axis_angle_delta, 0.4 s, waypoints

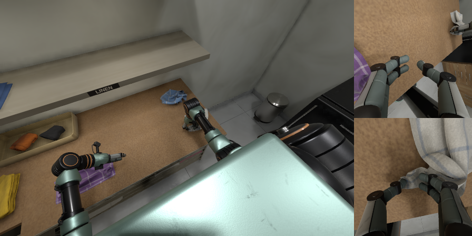R 474 -331 819, -1 -8 -100, -14 -99 8, 25, tips 0 -22 146, 12 20 147, -12 20 147. L 460 114 901, 11 -63 -77, -37 -74 55, 16, tips 0 17 145, 12 -16 146, -12 -16 147. Base. Head -28 55. Camera 116 -34 1586, 50 -27 -82, -47 -88 0

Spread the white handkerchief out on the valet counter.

right position: -0.2 -0.4 -0.2; rotation: -0.40 0.92 -0.04 0.2; gripper: 1.1; thumb: 0.0 0.8 0.0; index: 0.0 -0.8 0.0; middle: 0.0 -0.8 0.0
left position: 0.0 0.0 0.0; gripper: 1.6; thumb: 0.0 0.0 0.0; index: 0.0 0.0 0.0; middle: 0.0 0.0 0.0
base: 0.0 0.0 0.0
head: 0.1 -0.1
